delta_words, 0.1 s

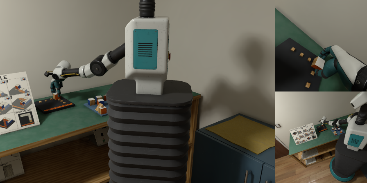R -527 589 1674, 0 100 1, -66 0 75, 47, tips 15 16 125, 24 78 126, 6 78 126, -10 40 61, -22 40 56. Base. Camera 639, 0 32 95, 100 -1 0

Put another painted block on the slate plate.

R right 2 up 16 tipaway 0 close 1t500500500i500500500m500500500r500500502l501500501 B500500500
